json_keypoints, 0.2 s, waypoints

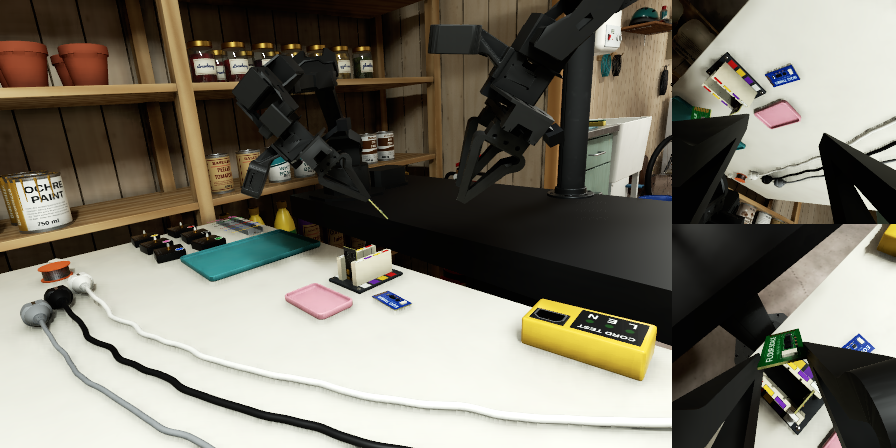R 348 -10 136, -55 33 -77, 49 87 2, 27. L 325 157 162, 28 -48 -83, 73 67 -14, 46. Camera 680 455 248, -51 -82 -26, -83 54 -9
{"right": {"points": [413.9, -49.8, 228.4, 336.7, -30.8, 135.5, 359.7, 10.2, 136.6]}, "left": {"points": [291.7, 214.6, 261.8, 349.4, 179.0, 157.4, 301.0, 134.7, 166.8]}}

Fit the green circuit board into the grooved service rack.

{"right": {"points": [396.1, -41.7, 242.1, 335.9, -31.7, 137.1, 348.7, 2.9, 139.6]}, "left": {"points": [289.0, 232.9, 263.7, 346.4, 197.5, 159.1, 298.5, 152.9, 168.8]}}
